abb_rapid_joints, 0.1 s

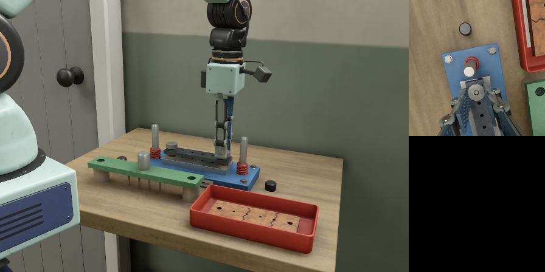R joints 8 29 2 111 -2 40 62, 482 -58 82, 0 0 -100, -93 -37 0, 25. Torso joints 382. Base. Camera -134 -499 355, 74 59 -31, 63 -77 3
MoveAbsJ [8.4,28.6,1.5,111.0,-1.5,40.3,62.1], vmax, fine, tool0;
g_MoveTo 24.8;
Set_torso [381.9];
Set_base [0.0,0.0,0.0];

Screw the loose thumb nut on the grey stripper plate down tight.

MoveAbsJ [2.9,28.6,-5.4,111.3,3.8,39.9,84.4], vmax, fine, tool0;
g_MoveTo 0.0;
